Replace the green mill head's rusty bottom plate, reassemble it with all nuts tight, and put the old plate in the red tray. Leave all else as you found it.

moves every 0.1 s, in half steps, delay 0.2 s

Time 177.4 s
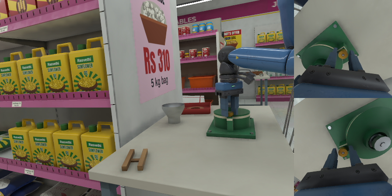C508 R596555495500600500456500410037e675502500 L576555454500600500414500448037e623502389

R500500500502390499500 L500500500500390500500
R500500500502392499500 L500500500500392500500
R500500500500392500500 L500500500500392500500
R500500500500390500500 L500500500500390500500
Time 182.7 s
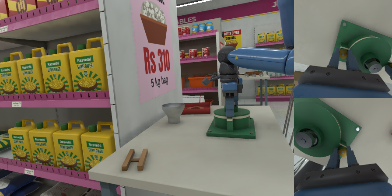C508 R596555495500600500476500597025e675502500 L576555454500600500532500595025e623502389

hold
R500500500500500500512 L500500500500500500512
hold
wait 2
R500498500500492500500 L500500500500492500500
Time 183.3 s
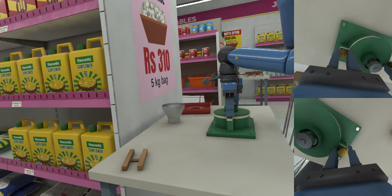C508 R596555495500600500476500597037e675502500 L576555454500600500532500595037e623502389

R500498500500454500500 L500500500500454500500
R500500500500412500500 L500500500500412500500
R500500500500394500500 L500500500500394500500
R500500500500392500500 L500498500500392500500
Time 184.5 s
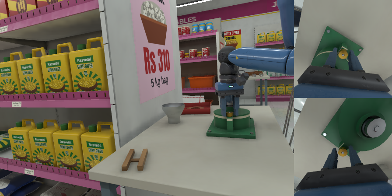C508 R596555495500600500423500436037e676502500 L576555454500600500401500488037e623502389

R500500500500390500500 L500498500500390500500
R500500500502392499500 L500498500500392500500
R500500500502392499500 L500500500500392500500
R500498500500390500500 L500500500500390500500
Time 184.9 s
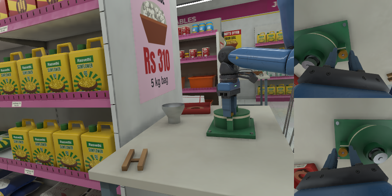C508 R596555495500600500496500400037e676502500 L576555454500600500443500418037e623502389

R500498500500390500500 L500500500500390500500
R500500500500390500500 L500500500500390500500
R500500500500392500500 L500500500500392500500
R500500500502392499500 L500498500502392499500
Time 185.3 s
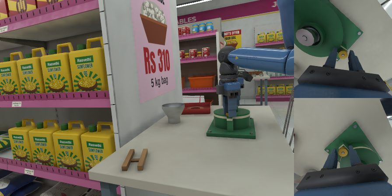C508 R596555495500600500572500430037e676502500 L576555454500600499523500403037e623502389

R500500500502390499500 L500498500502390499500
R500500500500390500500 L500500500500390500500
R500500500500392500500 L500500500500390500500
R502498499500390500500 L500500500500390500500
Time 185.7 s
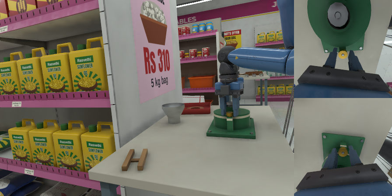C508 R596555495500600500599500517037e675502500 L576555454500600500592500461037e623502389

R502498499500390500500 L500500500500392500500
R500500500500398500500 L500500500500400500500
R500500500500438500500 L500498500500438500500
R500500500500480500500 L502498499500478500500
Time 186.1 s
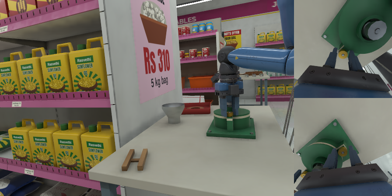C508 R596555495500600500563500577037e676502500 L576555454500600500595500530037e623502389

hold
R500500500500500500500 L500500500
hold
R500500500500500500473 L500500500500500500473
hold
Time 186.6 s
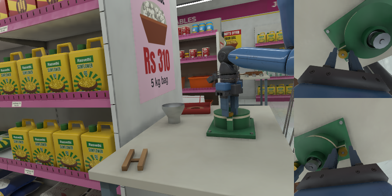C508 R596555495500600500556500583037e676502500 L576555454500600500592500539037e623502389

hold
hold
hold
hold
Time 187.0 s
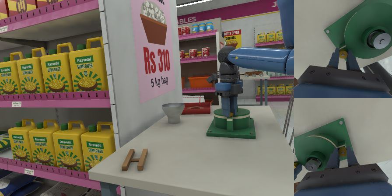C508 R596555495500600500556500583025e676502500 L576555454500600500592500539025e623502389

R500498500500508500500 L500500500500508500500
R500498500500546500500 L500500500500546500500
R500498500500586500500 L500500500500586500500
R500498500500602500500 L500500500500602500500
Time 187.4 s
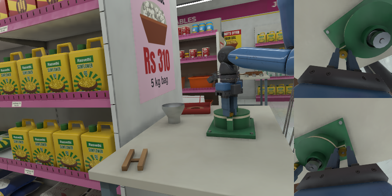C508 R596555495500600500568500573025e676502500 L576555454500600500597500525025e623502389

R500498500500604500500 L500500500500604500500
R500498500500606500500 L500500500500606500500
R500498500500606500500 L500500500500606500500
R500498500500606500500 L500500500500606500500
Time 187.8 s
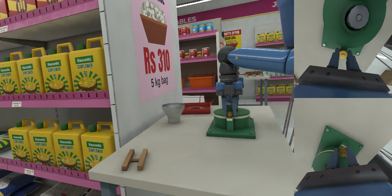C508 R596555495500600500600500503025e675502500 L576555454500600500586500448025e623502389

R500498500500606500500 L500500500500606500500
R500498500500606500500 L500500500500606500500
R500498500500606500500 L500500500500606500500
R500498500500606500500 L500500500500606500500
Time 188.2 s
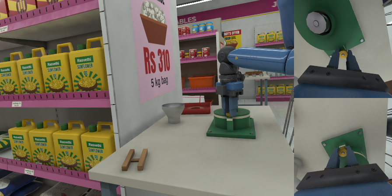C508 R596556495500600500571500430025e675502500 L576555454500600500522500402025e623502389

R500498500500606500500 L500500500500606500500
R500498500500606500500 L500500500500606500500
R500498500500606500500 L501500502500608500500
R501498502500606500500 L501500502500606500500
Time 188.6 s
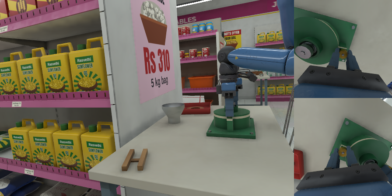C508 R596556495500600500498500400025e675502500 L576555454500600500444500417025e623502389

R501498502500608500500 L501500502500606500500
R500498500500608500500 L501500502500606500500
R501498502500606500500 L500500500500606500500
R501498502500606500500 L500500500500608500500
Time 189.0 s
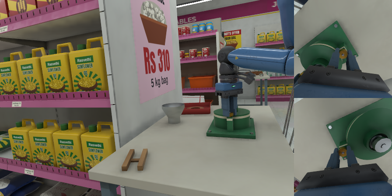C508 R596556495500600500426500433025e675502500 L576555454500600500401500483025e623502389

R501498502500608500500 L500500500500608500500
R500498500500608500500 L500500500500608500500
R502498499500604500500 L500500500500604500500
R500500500500566500500 L500500500500566500500
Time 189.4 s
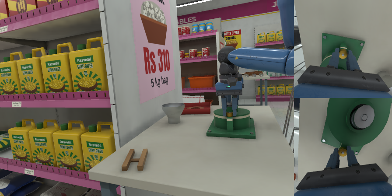C508 R596556495500600500401500515028e675502500 L576555454500600500425500567028e623502389

R500500500500524500500 L500500500500524500500
hold
hold
R500500500500500500518 L500500500500500500533
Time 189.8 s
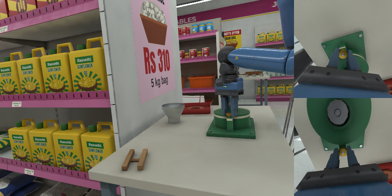C508 R596555495500600500406500534026e676502500 L576556454500600500440500580026e623502389

hold
hold
hold
hold
hold
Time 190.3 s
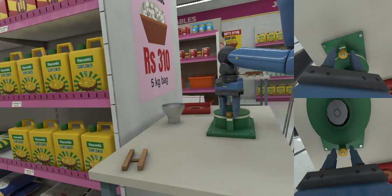C508 R596556495500600500406500534044e676502500 L576556454500600500440500580057e623502389

R500498500500492500500 L500496500
R500498500500454500500 L500480500
R500500500500414500500 L499466498500498500500
R500500500500394500500 L496464489500484500500
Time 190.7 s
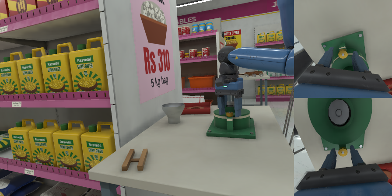C508 R596555495500600500402500520044e676502500 L576554454500600500440500580059e623502389

R500496500500398500500 L492470477500470500500
R500478500500438500500 L489476468500464500500
R498460501501478502500 L488480464500464500500
R486458507501488504500 L487482462500464500500
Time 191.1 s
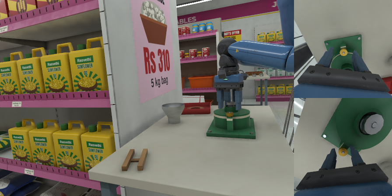C508 R596553495500600500411500455044e675502500 L575547449500600500426500567059e625502388

R470462517503484508500 L487484462498462501500
R447470531503478509500 L487486462498462501500
R428480542504472511500 L485488463500464500500
R419488547505470515500 L484488461500464500500
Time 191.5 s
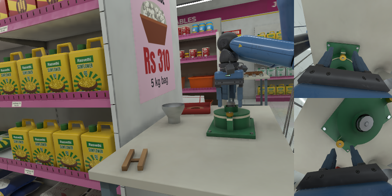C508 R587545500494600501419495441044e670503499 L572543440500600500408500540059e629501387

R420492549507470514500 L484490461500462500500
R420492549507470514500 L486492460500462500500
R419490547509470514500 L486494460498464501500
R419490547510470516500 L486496460498464501500
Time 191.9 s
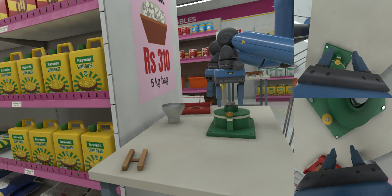C508 R569543511482598503436491424044e658504499 L568541431500600501401500512059e633500388

R419492547509468514500 L488496464500466500500
R417492548510468509500 L492498477500480500500
R416492550510468505500
R414492551511468500500 L498500501
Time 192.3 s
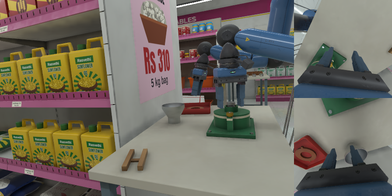C508 R553541520474596504455491411044e644502502 L566540425500600500400500492059e636500391

R416496550511468500500
R428506544508472499500
R444518534506476500500
R467528520504484501500
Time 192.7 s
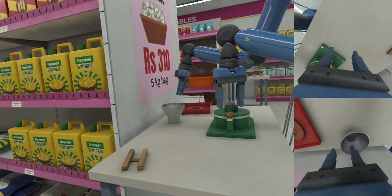C508 R535541531473596504477498403044e627497508 L566540425500600500400500492059e636500391

R489530506503494501500
R500518500
hold
hold
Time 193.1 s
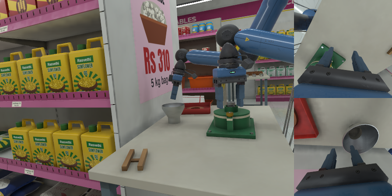C508 R530547534473596504484500401044e623495509 L566540425500600500400500493059e636500391

hold
hold
hold
R499520498500498500500
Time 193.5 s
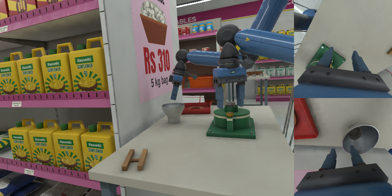C508 R530547534472596504484500401044e623495509 L566540425500600500400500493059e636500391

R499536496
R499534496
R500526500
R500514500
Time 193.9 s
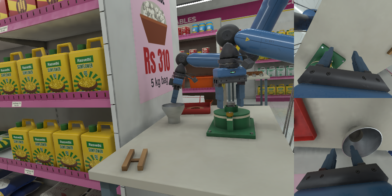C508 R530553533473596504485500401044e623495509 L566540425500600500400500493059e636500391

hold
R500498500
hold
R500498500500500500460
R500500500500500500460
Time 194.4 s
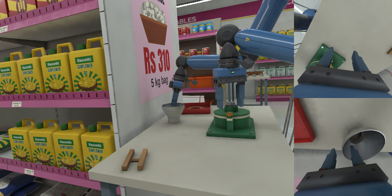C508 R530554533472596504485500401044e623495509 L566540425500600500400500493059e636500391

R500500500500500500460
hold
hold
R500500500500500500469
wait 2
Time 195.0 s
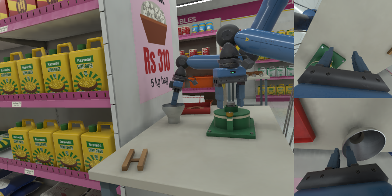C508 R530555533473596504485500401009e623495509 L566540425500600500400500493059e636500391

R500498500
R500494500
R503484497
R513464489500496500500
